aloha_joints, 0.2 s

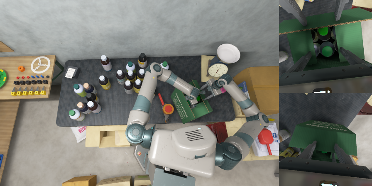R joints 55 45 -59 106 80 -96 -69, 544 -225 1065, -12 20 -97, -83 -55 0, 80. L joints 83 2 -112 101 70 -63 50, 485 -129 1000, 10 -14 -99, -84 -55 0, 128. Torso joints 928. Base. Camera 34 193 2279, 31 9 -95, 23 -97 -2
[1.453, 0.030, -1.957, 1.771, 1.217, -1.104, 0.871, 1.00, 0.959, 0.780, -1.034, 1.858, 1.398, -1.668, -1.199, 0.62, 0.928, 0.000, 0.000, 0.000]

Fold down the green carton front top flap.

[1.508, 0.060, -1.908, 1.861, 1.241, -1.129, 0.909, 1.00, 0.894, 0.746, -1.070, 1.872, 1.331, -1.613, -1.170, 0.62, 0.927, 0.000, 0.000, 0.000]
